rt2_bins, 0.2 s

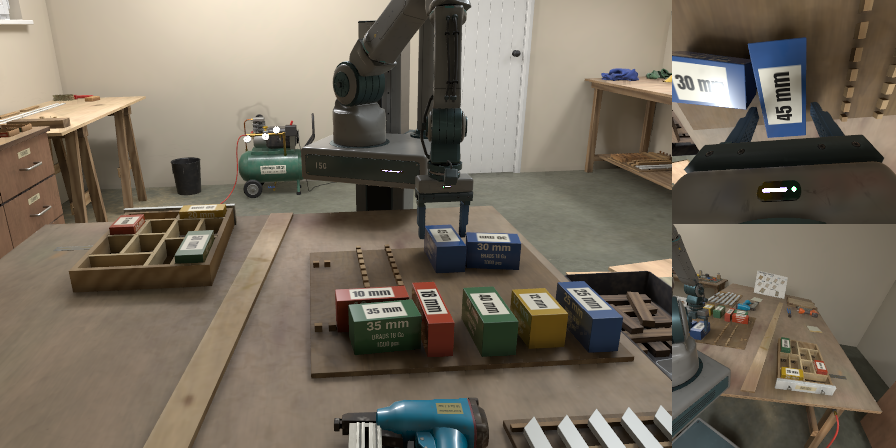R 379 315 65, 0 0 -100, 45 -89 0, 75. Base. Camera 1479 576 485, -86 -39 -34, -41 91 -3

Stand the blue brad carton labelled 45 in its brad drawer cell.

0 128 128 128 128 128 128 173 128 128 128
